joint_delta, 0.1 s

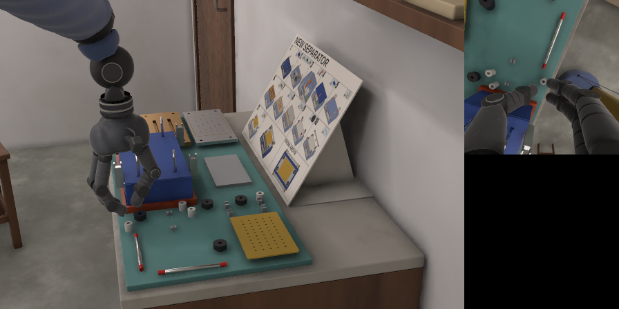R joints 134 38 -124 134 -64 20 -19, 560 -182 76, 1 0 -100, -95 -32 -1, 15, tips 0 -18 176, 15 18 178, -15 20 178. Torso joints 525. Base. Camera 577 -1286 650, 15 90 -41, 98 -18 -2

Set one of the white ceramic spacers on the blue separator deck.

R492501484502502485488499t500500501i500500500m500499500 B500500500
